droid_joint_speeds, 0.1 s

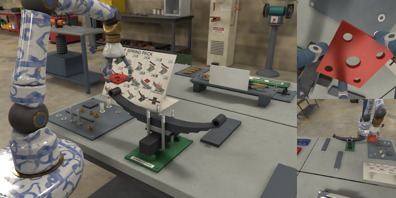R joints -7 11 -2 97 1 72 6, 477 42 1095, 0 0 -100, 100 -1 0, 90, tips 0 -40 146, 55 22 147, -54 22 147. Torso joints 528. Base. Camera -306 -750 1441, 73 57 -38, 61 -79 -2

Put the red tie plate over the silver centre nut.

[0.37, -0.12, -0.21, 0.16, 0.02, -0.01, -0.63, 0.47, 0.000, 0.000, 0.000, 0.000, 0.000, 0.000, 0.000, 0.000, 0.000, 0.000, 0.000, 0.000, 0.00]
